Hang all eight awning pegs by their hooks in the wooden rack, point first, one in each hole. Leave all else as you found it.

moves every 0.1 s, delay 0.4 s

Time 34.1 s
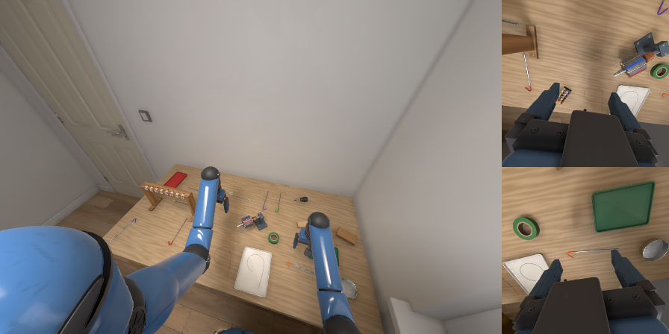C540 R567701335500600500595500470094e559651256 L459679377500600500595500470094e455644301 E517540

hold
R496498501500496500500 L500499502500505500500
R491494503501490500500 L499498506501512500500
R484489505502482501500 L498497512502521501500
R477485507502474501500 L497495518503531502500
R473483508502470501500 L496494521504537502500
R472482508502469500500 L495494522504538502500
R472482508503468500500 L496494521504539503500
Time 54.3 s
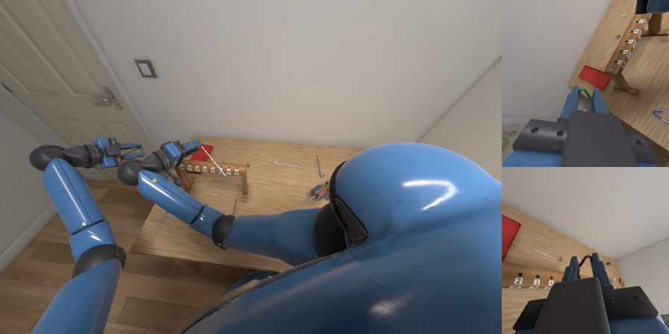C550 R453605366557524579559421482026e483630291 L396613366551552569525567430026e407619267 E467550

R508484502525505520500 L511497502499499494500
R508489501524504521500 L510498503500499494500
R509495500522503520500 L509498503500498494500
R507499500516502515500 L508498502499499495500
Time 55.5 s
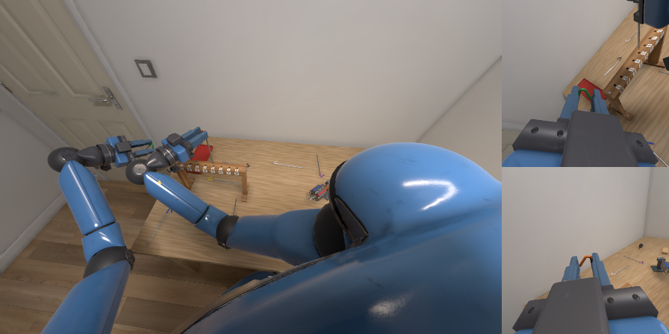C550 R459593368563500578578500437026e486631292 L406611369556543571541559431026e411622267 E467550

L500499499
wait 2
R500502500
R500505500
R500507500
R500508500
R500507500
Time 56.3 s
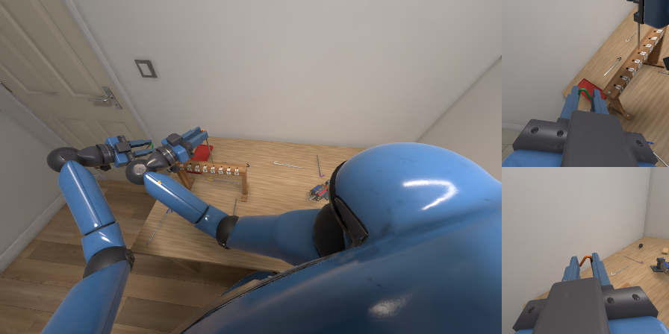C550 R459593368563500578578500437026e486632292 L406611368556543571541559431026e411622267 E467550

R501506500
hold
hold
hold
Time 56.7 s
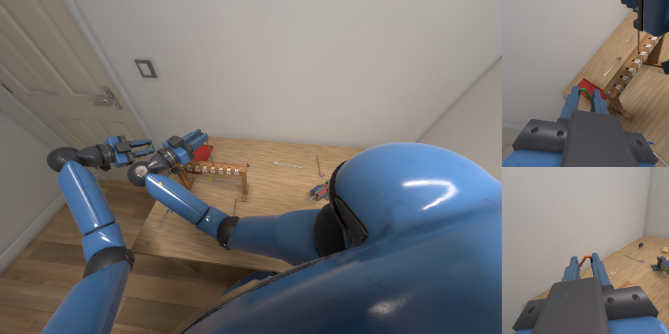C550 R459596368563500578578500437026e487633292 L406611368556543571541559431026e411622267 E467550

R500508499
R500519499
R500531499
R500541499
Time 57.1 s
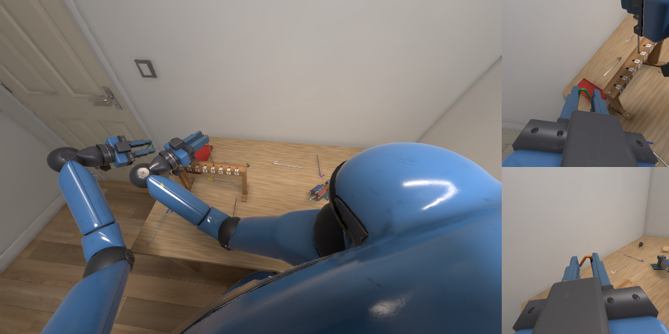C550 R459598368563500578578500437026e487633291 L406611368556543571541559431026e411622267 E467550

R500545499
R500545500
R500542500
R501537499
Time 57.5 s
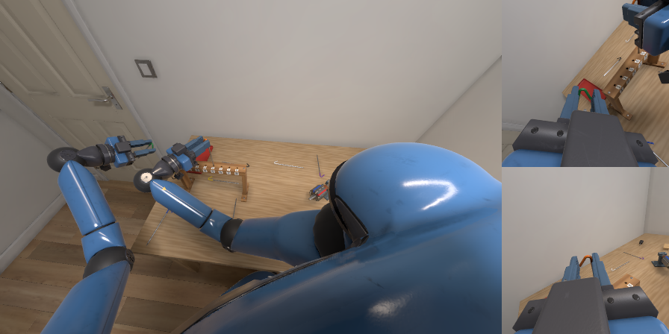C550 R459608368563500578578500437026e491636290 L406611368556543571541559431026e411622267 E467550

R500527499
R500516500499500500510
R500506500499500500509
hold
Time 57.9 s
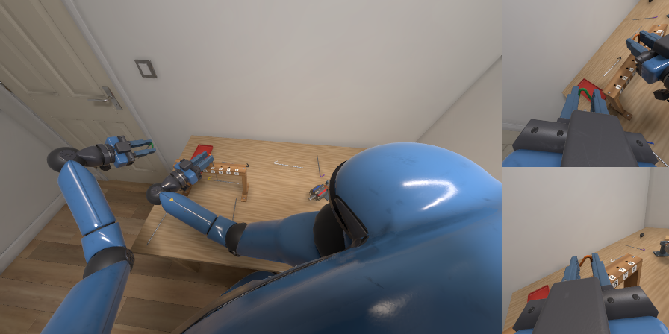C550 R459628368563499578578500437026e494639288 L406611368556543571541559431026e411622267 E467550

hold
hold
hold
hold
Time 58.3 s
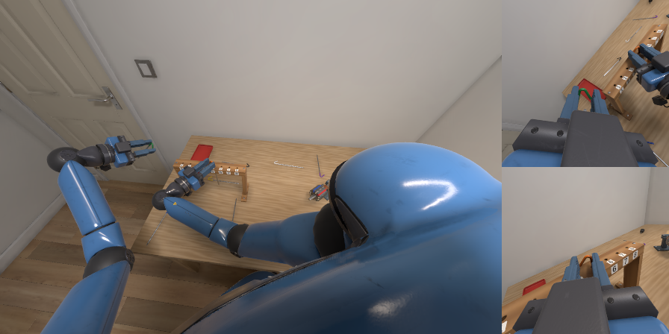C550 R459634368563500578578500437026e494639288 L406611368556543571541559431026e411622267 E467550

hold
R499498498500500502515 L507495500501501500500
R499495497498500505500 L514491501503501499500
R505490502493502514500 L520488501504501497500
R512487508489503524500 L522485500504502495500
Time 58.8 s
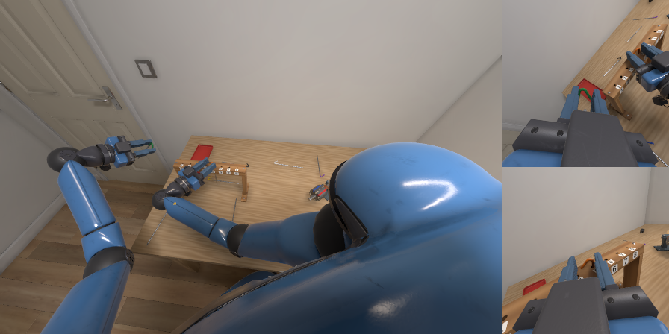C550 R459634368563500578578500437035e494639288 L406611368556543571541559431026e411622267 E467550

R517488513488503528500 L523484500504502494500
R522491517487503529500 L524485500503502493500
R528494523488504527500 L524486500503502494500
R533498528490505524500 L524486500504502495500
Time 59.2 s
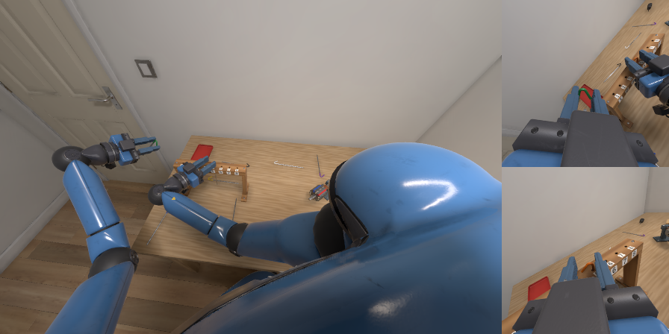C550 R461630369562521575575510435048e494638290 L413606369559537571542561433026e414623267 E467550

R539505532491507522500 L522486500504501496500
R544511533492509520500 L521486500504501497500
R546517532492510518500 L521485499504502496500
R547521531492510517500 L521486498503502494500
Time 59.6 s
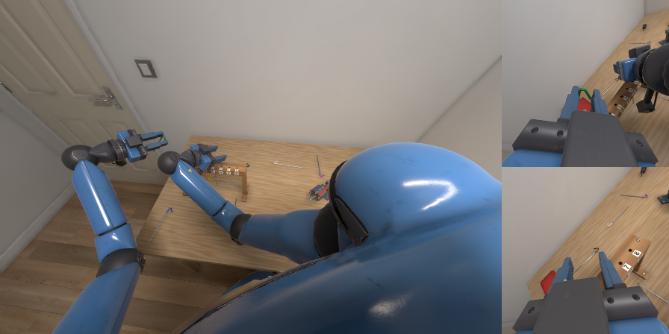C550 R473628379550557565563527428050e497637299 L424599369564528571546560435026e418625267 E467550

R547525528491510517500 L522488497500502491500
R546529525490511516500 L524490496497502488500
R545532523489512515500 L523493497494501486500
R543533522489512514500 L521496497492501485500
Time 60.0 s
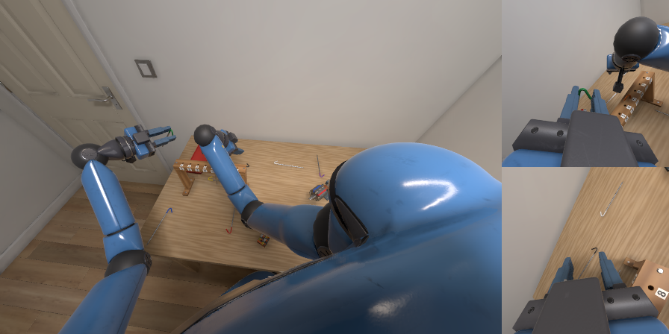C550 R493635393539577550543533416050e508636310 L433593368567520571549560437026e421627267 E467550

R542534521489513513500 L518498497491501485500
R542534519489514513500 L517500497491501485500
R541533518489515513500 L517502497490500485500
R539533516489515513500 L517503497490501485500
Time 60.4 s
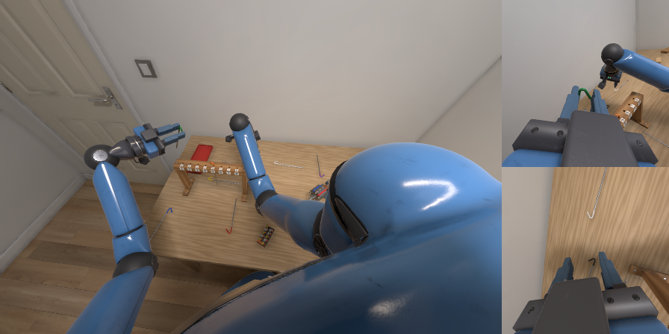C550 R513649404526592530519526405050e521634320 L443590367572511569559544432026e425630266 E467550

R534529513491513512500 L517504497491501486500
R527523509493511510500 L514505497492501487500
R518516505496508507500 L508504498494501491500
R510510503499505504500 L503503499496500495500
